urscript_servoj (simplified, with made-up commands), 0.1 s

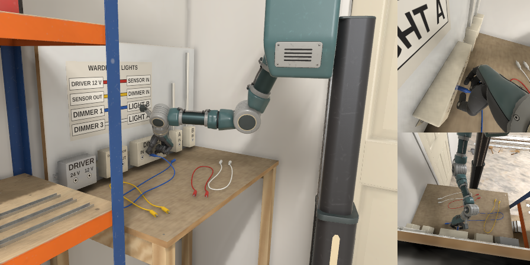R joints 20 14 -13 74 -18 -83 126, 590 -302 53, 47 3 -88, -26 -95 -17, 11, tips 16 29 106, 17 66 108, 6 44 67, -10 42 58, -22 40 54. Torso joints 915. Base. Camera 19 924 442, 28 -94 -21, -96 -29 2
servoj([0.3486, 0.2433, -0.2280, 1.2930, -0.3158, -1.4436, 2.2058])
rq_move(225)
set_thumb([0.016, 0.029, 0.106])
set_index([0.017, 0.066, 0.108])
set_middle([0.006, 0.044, 0.067])
set_ring([-0.010, 0.042, 0.058])
set_little([-0.022, 0.040, 0.054])
set_torso([0.915])
set_base([0.000, 0.000, 0.0000])

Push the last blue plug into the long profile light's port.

servoj([0.2903, 0.2546, -0.2166, 1.4293, -0.3142, -1.5210, 2.1827])
rq_move(223)
set_thumb([0.017, 0.028, 0.106])
set_middle([0.006, 0.044, 0.072])
set_ring([-0.010, 0.041, 0.062])
set_little([-0.021, 0.039, 0.056])
set_base([0.000, 0.000, -0.0004])
